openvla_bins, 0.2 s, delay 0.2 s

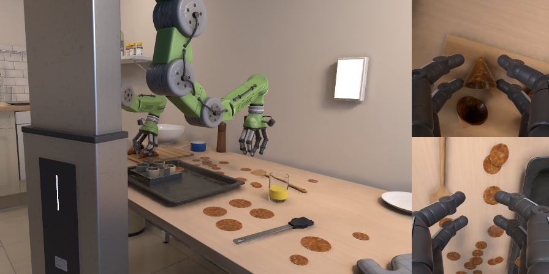R 186 55 1224, -4 98 17, -75 8 -65, 36, tips 19 -26 147, 18 25 147, -18 26 147, -18 -26 147. L -305 70 1491, -26 94 -21, -84 -12 52, 41, tips 18 29 147, 18 -28 146, -18 -30 146, -18 30 146. Base. Camera 372, 3 -99 -17

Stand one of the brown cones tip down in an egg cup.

128 128 128 128 128 128 72 128 128 128 128 128 128 128 128 128 128 128 128 135 115 102 145 135 115 82 128 128 128 128 128 128 128 128 128 128 128 128 128 128 128
